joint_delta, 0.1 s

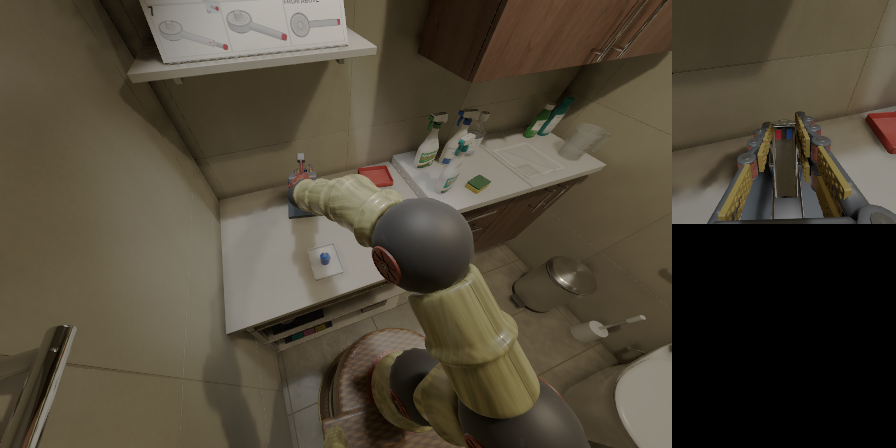R joints -20 -14 63 78 -110 24 -57, 749 153 194, 90 -8 -44, -8 -100 0, 31. Torso joints 108. Base. Camera 50 177 752, 60 -13 -79, -21 -98 0

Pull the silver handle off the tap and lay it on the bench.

R498497486512513500487488
